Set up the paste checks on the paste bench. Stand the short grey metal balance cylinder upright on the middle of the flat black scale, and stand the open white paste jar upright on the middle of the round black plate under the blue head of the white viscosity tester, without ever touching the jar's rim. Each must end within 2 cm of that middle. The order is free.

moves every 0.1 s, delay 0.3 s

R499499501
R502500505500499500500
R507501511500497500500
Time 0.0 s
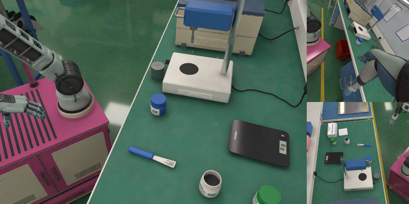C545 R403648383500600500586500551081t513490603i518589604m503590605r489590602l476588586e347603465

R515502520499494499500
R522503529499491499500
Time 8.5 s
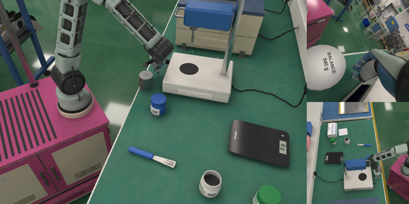C545 R505696503516598506466500594006t513528604i518545606m504547605r490547602l477551592e430592511

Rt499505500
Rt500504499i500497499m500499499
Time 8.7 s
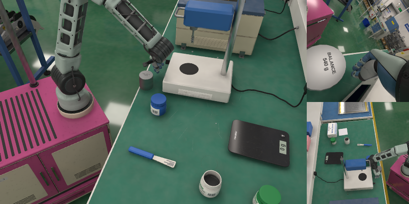C545 R505696503516598506466500594001t513530605i518543606m504545606r490545602l477548592e430592511

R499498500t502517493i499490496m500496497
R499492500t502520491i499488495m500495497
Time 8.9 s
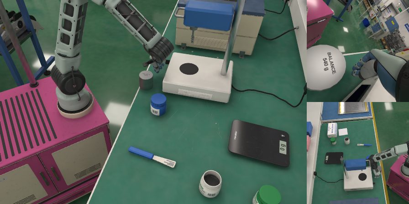C545 R505696503516598506466500594000t513532605i518542606m504542606r490543602l477545592e430592511

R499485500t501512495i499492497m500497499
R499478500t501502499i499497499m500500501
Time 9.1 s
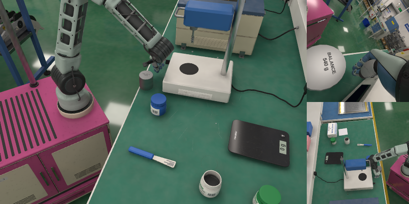C545 R505696503516598506466500594000t513534605i518543606m504542605r490542602l477544592e430592511

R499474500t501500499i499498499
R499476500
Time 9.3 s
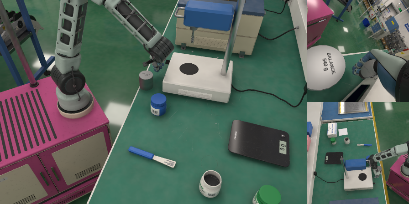C545 R505695503516598506466500594000t512537604i518542605m503541604r490542602l477544592e429592510

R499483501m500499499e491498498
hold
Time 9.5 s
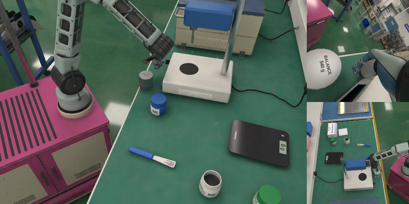C545 R505691503516598506466500594000t512537604i518542606m503541605r490542602l477544592e426591509

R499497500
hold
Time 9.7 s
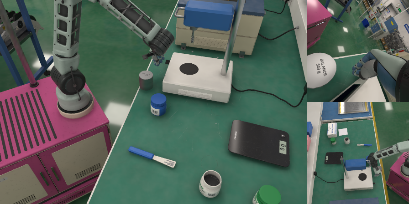C545 R505685503516598506466500594000t512534604i518541605m503541605r490542602l477544592e422590507

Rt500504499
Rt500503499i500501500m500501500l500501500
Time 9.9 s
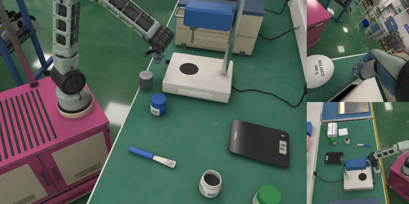C545 R505684503516598506466500594000t512533604i518540605m503540605r490542602l477544592e422590507

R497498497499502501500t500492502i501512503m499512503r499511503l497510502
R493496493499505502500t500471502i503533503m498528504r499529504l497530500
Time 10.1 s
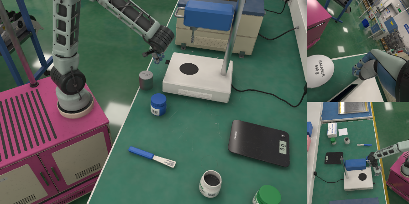C545 R505684503516598506466500594000t512533604i518540605m503540604r490542602l477544592e422590507

R489494487499508503500t501460500i501544500m500544501r499541501l500535497
R486492482499510505500t501463497i499536498m501534499r501537497l502532493
R483492478499512506500i498525495
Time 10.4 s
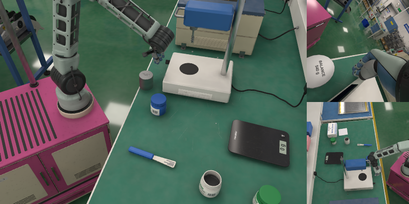C545 R505684502516599505467500594000t512533604i518541605m503543605r489544603l476546592e422590507

R481493477499514507500m501510498r501510497l501510495
R482495478499514507500t500497499
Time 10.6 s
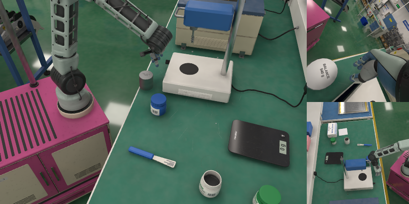C545 R502683500514599504472500596041t512511606i520565609m502565609r488567607l473569593e419589504

R485496482499511506500m500504499l501502499
R488497487499508504500
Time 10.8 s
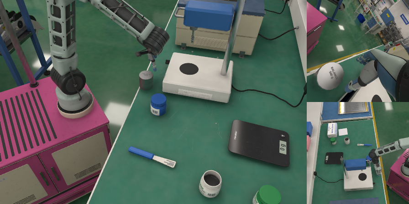C545 R499681495509600502481500598078t513492604i518582606m503584607r489587603l476584588e415588501

R492498492500505502500
R496498496500503501500
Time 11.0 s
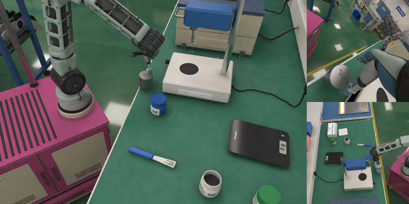C545 R495680490504600501491499600081t513489603i518585605m503588606r490590602l476587586e411588497

hold
hold
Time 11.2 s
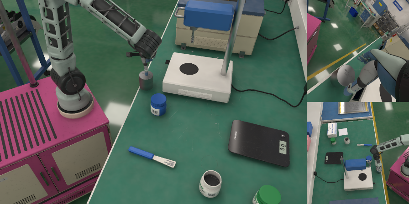C545 R492680487501600500499500600081t513489603i518586605m503589605r490590602l476588586e408587494

hold
hold
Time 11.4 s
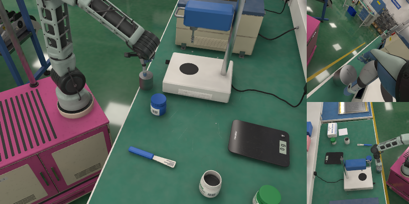C545 R491680486500600500500500600081t513489603i518586605m503589605r490590602l477588586e408587494

hold
Ri500503499
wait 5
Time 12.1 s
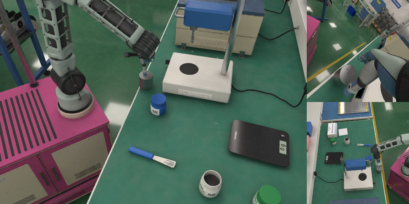C545 R492680486500600500500500600081t513489603i518587605m503589605r490590602l477588586e408587494

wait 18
R498505500
R498512499
R499519499
R499524499
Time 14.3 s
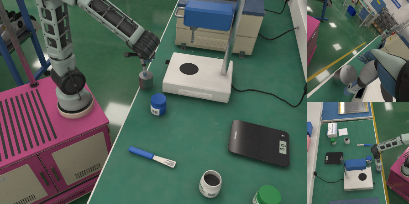C545 R492680486500600500500500600081t513489603i518588605m503589605r490590602l477588586e408587494

R499526500
R499525500
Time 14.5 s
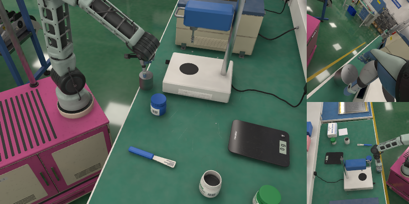C545 R491683486500600500500500600081t513489603i518588605m503589605r490590602l477588586e410588495

R498518500
R498511500
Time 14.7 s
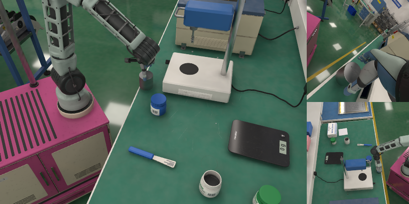C545 R491688486500600500500500600081t513489603i518588605m503589605r490590602l477588586e414588498

R499506500
hold
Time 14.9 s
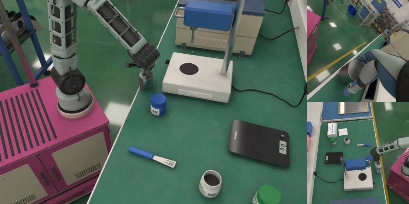C545 R491694486500600500500500600081t513489603i518588605m503589605r490590602l477588586e419589501

Ri500501500
Rt500509502m500496500r500496500l500497502
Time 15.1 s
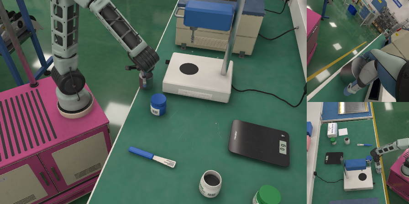C545 R491696486500600500500500600081t513489603i518588605m503589605r490590602l477588586e421589503

Rt500511502i500499500m500495500r500495500
Ri500499500l500497502
